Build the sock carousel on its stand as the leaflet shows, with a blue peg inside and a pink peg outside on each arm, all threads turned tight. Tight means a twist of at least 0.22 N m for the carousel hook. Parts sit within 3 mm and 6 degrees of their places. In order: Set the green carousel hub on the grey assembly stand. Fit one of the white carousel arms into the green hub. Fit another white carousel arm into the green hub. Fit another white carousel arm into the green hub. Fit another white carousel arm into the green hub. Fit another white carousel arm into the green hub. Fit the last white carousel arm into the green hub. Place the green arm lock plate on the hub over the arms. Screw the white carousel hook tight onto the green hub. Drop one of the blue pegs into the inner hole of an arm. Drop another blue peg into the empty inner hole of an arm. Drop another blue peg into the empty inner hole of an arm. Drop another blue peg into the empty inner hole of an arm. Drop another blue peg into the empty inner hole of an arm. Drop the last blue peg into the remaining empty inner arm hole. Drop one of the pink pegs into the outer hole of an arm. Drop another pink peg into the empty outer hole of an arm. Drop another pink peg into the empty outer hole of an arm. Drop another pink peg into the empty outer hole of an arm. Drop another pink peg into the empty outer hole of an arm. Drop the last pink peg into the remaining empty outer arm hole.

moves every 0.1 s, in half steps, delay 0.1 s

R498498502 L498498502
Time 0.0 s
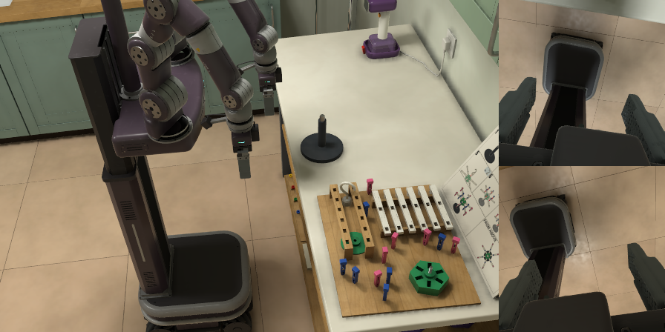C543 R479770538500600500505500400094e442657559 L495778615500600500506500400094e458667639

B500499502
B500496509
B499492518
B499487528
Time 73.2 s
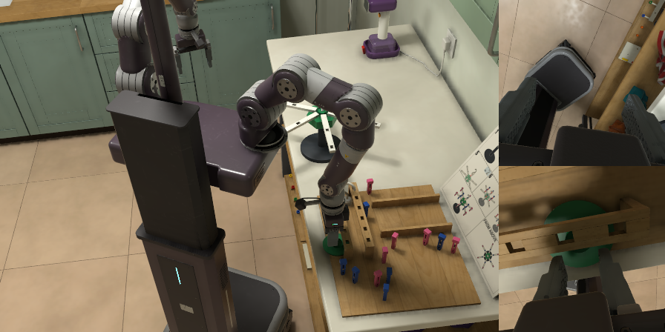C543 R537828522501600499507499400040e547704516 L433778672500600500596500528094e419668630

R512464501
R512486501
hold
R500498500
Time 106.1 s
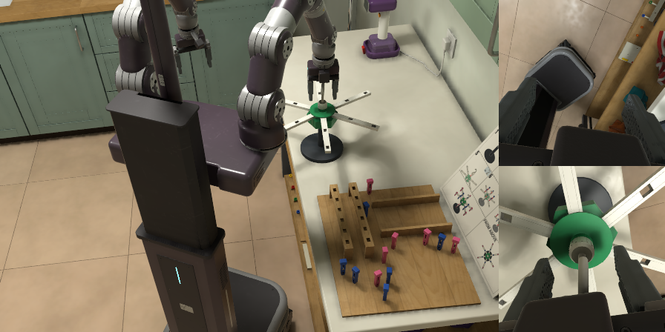C543 R540788634500600500402500481066e518676596 L433778673500600500596500528094e419668630

R498498498500382500500
R498498498500380500500
R498498498500380500500
R500500498500380500500
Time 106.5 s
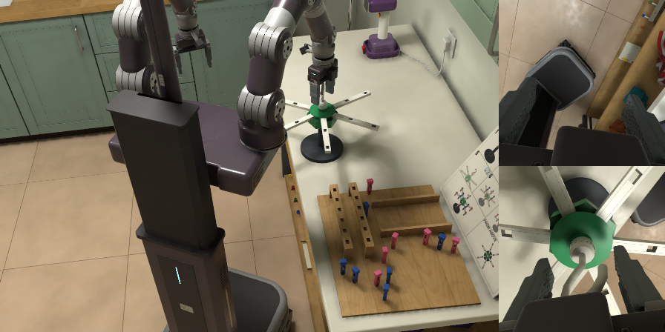C543 R540788634501600500450500413066e518676596 L433778673500600500596500528094e419668630

R500500498500382500500
R500498498500382502500
R498498498500380502500
R500498500500380500500
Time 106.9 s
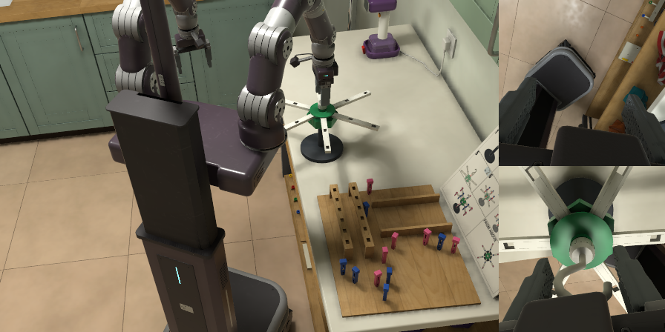C543 R540788634500600500545500410066e518676596 L433778673500600500596500528094e419668630

R500498500500380500500
R498498498500392500500
R498498498500410500500
R498498498500440500460
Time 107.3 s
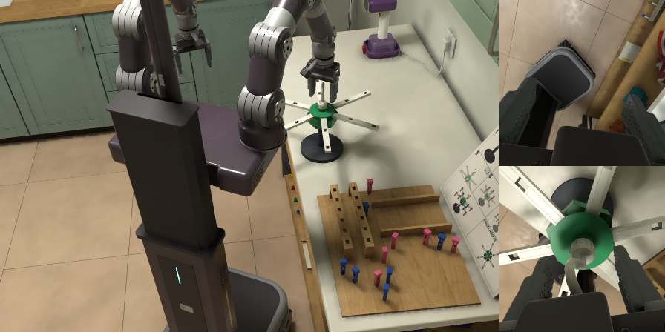C543 R540788634501600500592499461066e518676596 L433778673500600500596500528094e419668630

R500498498500472500460
R500498498500492500460
R500498498500500500470
hold
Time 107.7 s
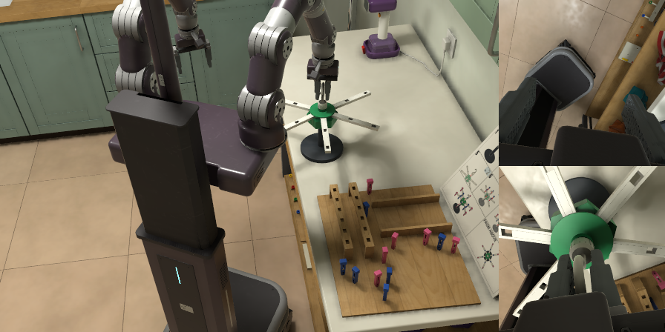C543 R540788634501600500598499480012e518676596 L433778673500600500596500528094e419668630

hold
R498500498500516500500
R498500498500544500500
R498500498500574500500
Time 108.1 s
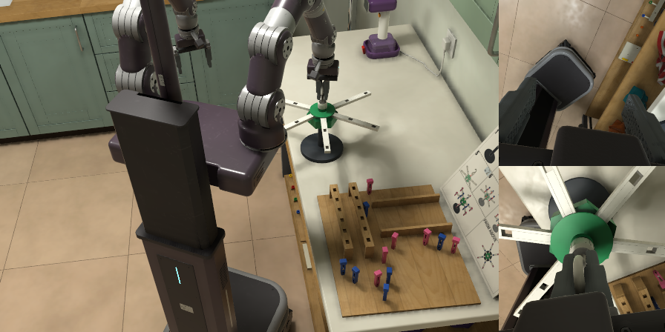C543 R540788634501600500596499472011e518676596 L433778673500600500596500528094e419668630

R498500498500600500500
R498500498500614500500
R498500498500618500500
R498500498500620500500
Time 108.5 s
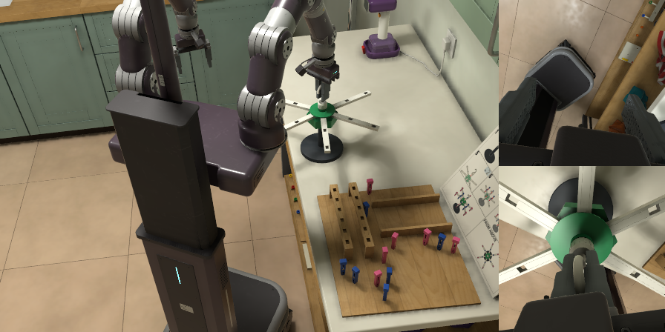C543 R540788634501600500552500415011e518676596 L433778673500600500596500528094e419668630

R498500498500620500500
R498500500500620500500
R498500500500620500500
R498500500500620500500
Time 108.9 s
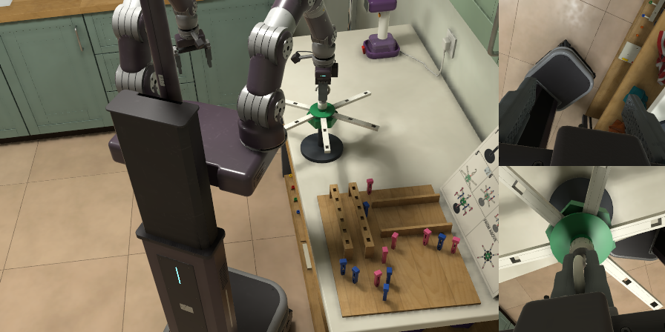C543 R540788634500600500458500409011e518676596 L433778673500600500596500528094e419668630

R498500500500620500500
R498500500500620500500
R498500500500618498500
R498500500500608498500
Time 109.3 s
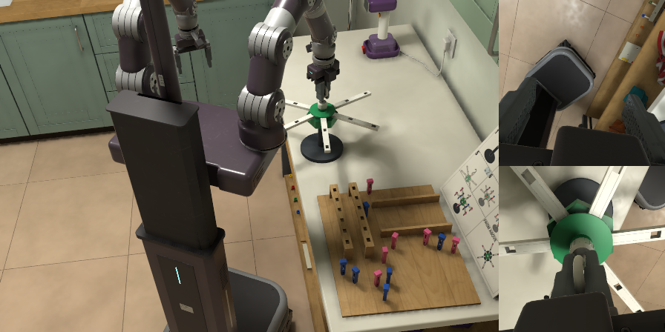C543 R540788634500600500407500464011e518676596 L433778673500600500596500528094e419668630

R498500500502590500500
R500500500502562500540
R500500500500530500540
R500500500500508500540
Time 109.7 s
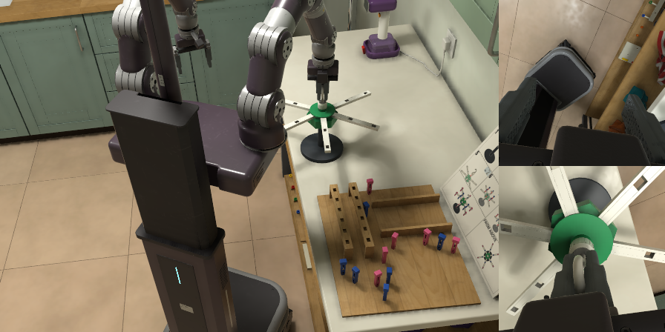C543 R540788634500600500402500520026e518676596 L433778673500600500596500528094e419668630

R498498500500500500525
hold
hold
R500498496500484500500
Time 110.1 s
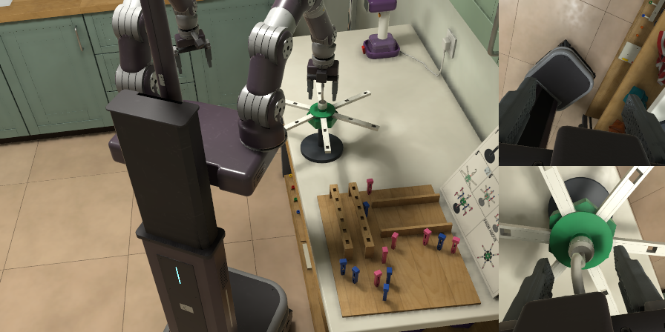C543 R540788634500600500402500521066e518676596 L433778673500600500596500528094e419668630

R500498498500456500500
R498498498502426500500
R498498498502400500500
R500498498500386500500
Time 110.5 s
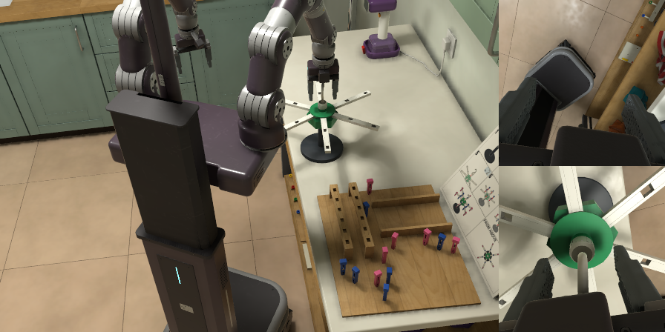C543 R540788634500600500402500482066e518676596 L433778673500600500596500528094e419668630

R500498498500380500500
R498500498500380500500
R498500498500380500500
R500498498500382500500
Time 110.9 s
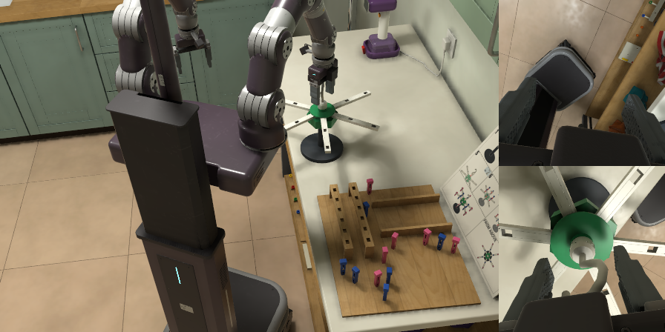C543 R540789634501600500450500413066e518676596 L433778673500600500596500528094e419668630

R500498498500382500500
R500498498500380500500
R498498498500380500500
R498498498500380500500
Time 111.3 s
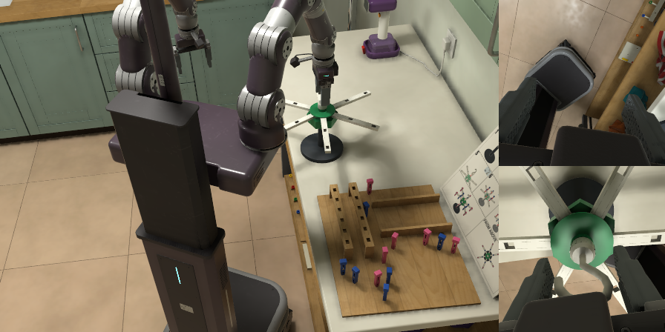C543 R540788634501600500535500406066e518676596 L433778673500600500596500528094e419668630

R498498498500382500500
R500498498500392500500
R500498498500410500500
R500500498500438500460
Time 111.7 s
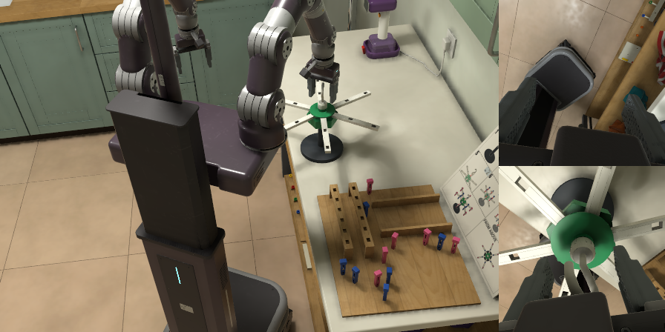C543 R540788634501600501592500461066e518676596 L433778673500600500596500528094e419668630

R498498498500472500460
R498498498500494500460
R498498500500500500474
hold
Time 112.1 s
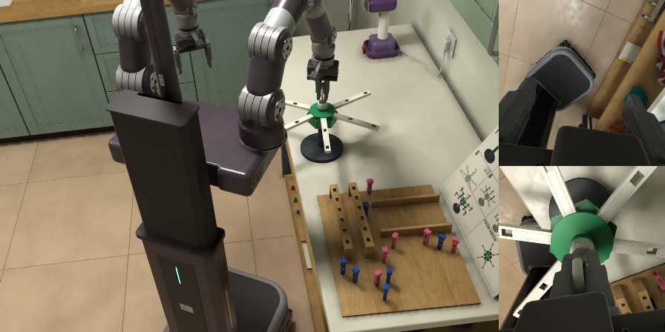C543 R540788634500600501598500480011e518676596 L433778673500600500596500528094e419668630

hold
R500498498500516500500
R500500498500544500500
R500500498500576500500
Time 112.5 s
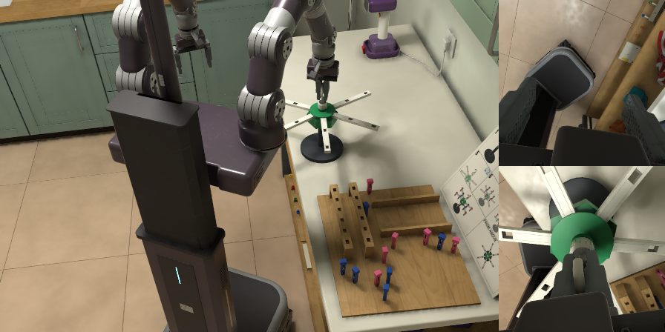C543 R540788634500600500594500466011e518676596 L433778673500600500596500528094e419668630

R498500498500600500500
R498500498500614500500
R498500498500618500500
R498500498500620500500
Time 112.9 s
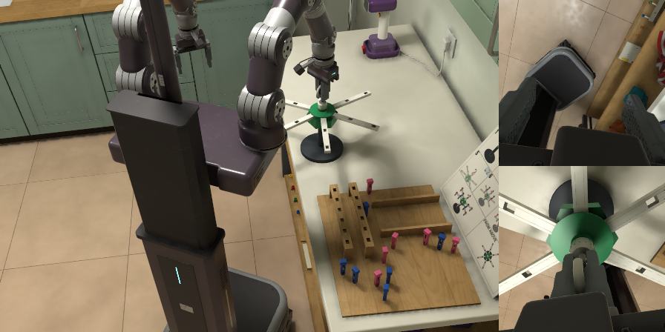C543 R540788634501600500533500406011e518676596 L433778673500600500596500528094e419668630

R498500498500620500500
R498500498500620500500
R498500500500620500500
R498500500500620502500
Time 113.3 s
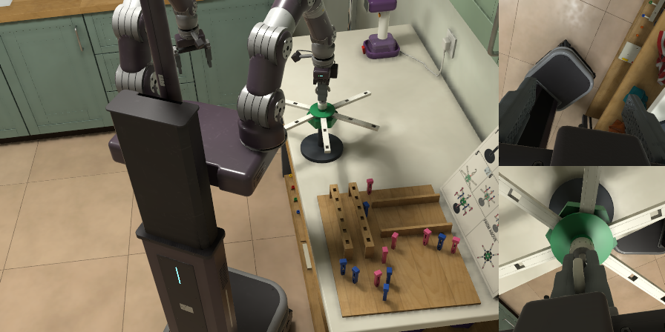C543 R540788634501600500448500414011e518676596 L433778673500600500596500528094e419668630

R498500500500618500500
R498500500502618500500
R498500500502620500500
R498500500502610500500
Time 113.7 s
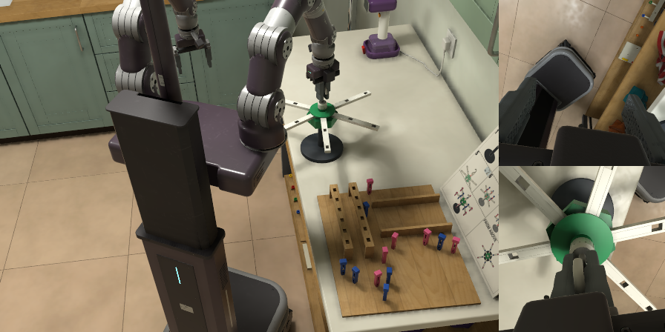C543 R540788634501600500404500474011e518676596 L433778673500600500596500528094e419668630

R498500500500590500500
R500500500500562500500
R500500500502530500500
hold
